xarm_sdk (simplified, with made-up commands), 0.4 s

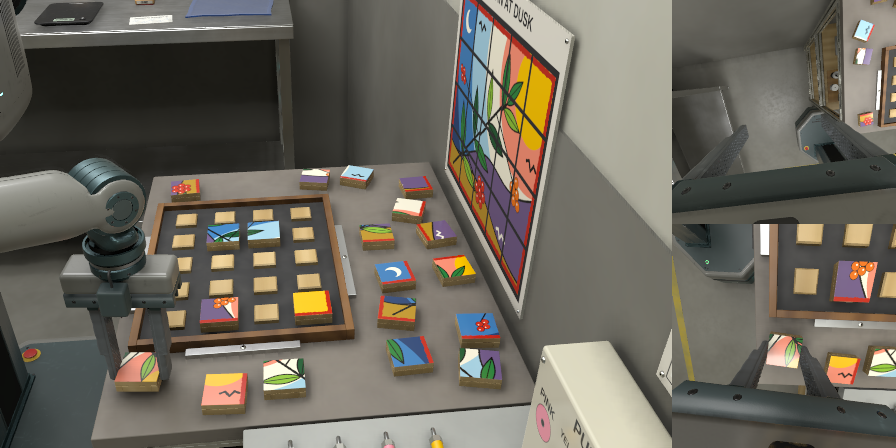R 377 -492 31, 0 0 -100, 99 -10 0, 53. L 528 341 311, 0 0 -100, 0 -100 0, 128. Base. Camera 569 -1169 673, 8 84 -54, 100 -10 0
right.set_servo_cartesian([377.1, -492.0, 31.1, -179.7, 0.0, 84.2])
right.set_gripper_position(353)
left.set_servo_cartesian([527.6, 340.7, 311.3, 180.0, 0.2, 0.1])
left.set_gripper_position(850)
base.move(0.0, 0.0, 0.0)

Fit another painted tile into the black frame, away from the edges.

right.set_servo_cartesian([423.6, -440.5, 60.4, -179.8, 0.0, 86.2])
right.set_gripper_position(313)
left.set_servo_cartesian([527.2, 340.9, 311.7, 179.9, 0.1, 0.1])
